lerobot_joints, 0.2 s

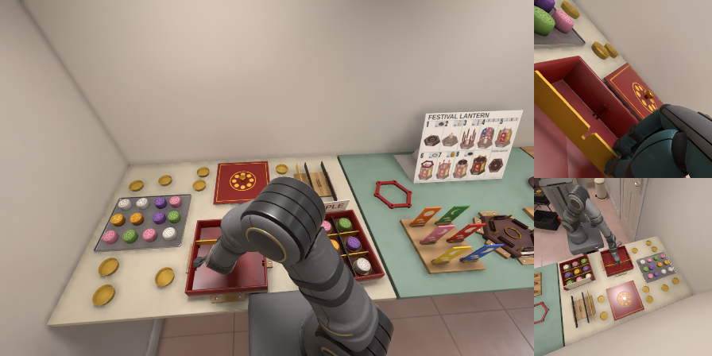R joints -47 30 7 130 -103 40 149, 368 253 45, 15 -1 -99, 99 -2 15, 0, tips 13 34 104, 18 44 105, 4 44 105. Torso joints 581. Base. Head -5 48. Camera 18 153 732, 67 -6 -74, -8 -100 0
{"j1.pos": -47.3, "j2.pos": 29.5, "j3.pos": 7.2, "j4.pos": 129.8, "j5.pos": -102.9, "j6.pos": 40.4, "j7.pos": 149.0, "grip.pos": 0, "thumb_x.pos": 13.4, "thumb_y.pos": 34.5, "thumb_z.pos": 103.8, "index_x.pos": 18.4, "index_y.pos": 43.7, "index_z.pos": 105.3, "middle_x.pos": 4.2, "middle_y.pos": 44.5, "middle_z.pos": 104.8, "t1.pos": 581.1, "forward.pos": 0.0, "left.pos": 0.0, "turn_left.pos": 0.0, "pan.pos": -4.6, "tilt.pos": 47.6}

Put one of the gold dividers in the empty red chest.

{"j1.pos": -47.3, "j2.pos": 31.2, "j3.pos": 7.0, "j4.pos": 129.4, "j5.pos": -104.4, "j6.pos": 40.6, "j7.pos": 150.7, "grip.pos": 0, "thumb_x.pos": 18.0, "thumb_y.pos": 60.5, "thumb_z.pos": 89.8, "index_x.pos": 15.5, "index_y.pos": 24.5, "index_z.pos": 95.2, "middle_x.pos": 4.2, "middle_y.pos": 35.5, "middle_z.pos": 99.9, "t1.pos": 581.1, "forward.pos": 0.1, "left.pos": -0.1, "turn_left.pos": 0.0, "pan.pos": -4.7, "tilt.pos": 47.6}
